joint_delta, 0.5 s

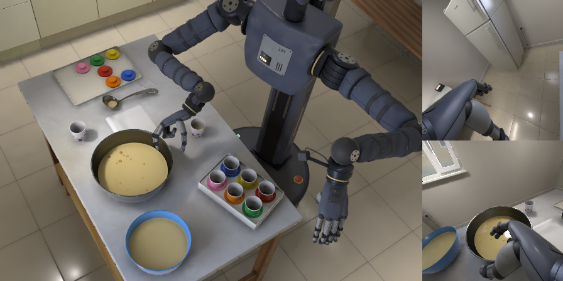R joints 49 33 -67 121 5 -94 139, 557 -80 167, 57 48 -67, 60 -80 -6, 68, tips 15 5 124, 24 88 125, 6 88 125, -10 40 66, -21 39 59. L joints 108 76 -89 100 -113 85 -126, 539 471 338, 0 0 -100, -85 -52 0, 96, tips 15 12 123, 21 -106 124, 4 -106 125, -13 -107 122, -28 -104 102. Torso joints 656. Base. Camera 1257 581 1522, -49 -34 -80, -66 75 8

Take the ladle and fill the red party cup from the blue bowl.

R502505499500501499519501t500500500i500500500m500500500r500500500l500500500 L500500500500500500500500 B500500499
